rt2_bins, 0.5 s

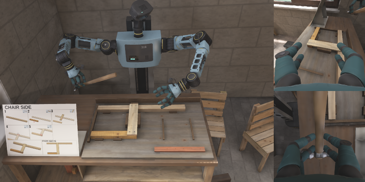R 364 -383 184, 6 36 -93, 100 -5 4, 16, tips 19 -16 129, 19 17 131, -19 17 130, -19 -17 130. L 572 120 213, 20 -88 -44, -98 -22 0, 90, tips 19 53 131, 19 -53 131, -19 -53 131, -19 53 131. Base. Camera 1608 74 1083, -79 -6 -61, -3 100 -6

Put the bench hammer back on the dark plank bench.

0 99 77 115 70 136 108 253 128 128 128 128 128 128 128 128 128 128 128 128 128 128 128 128 128 128 50 128 128 128 128 128 128 128 128 128 128 128 128 128 128 128
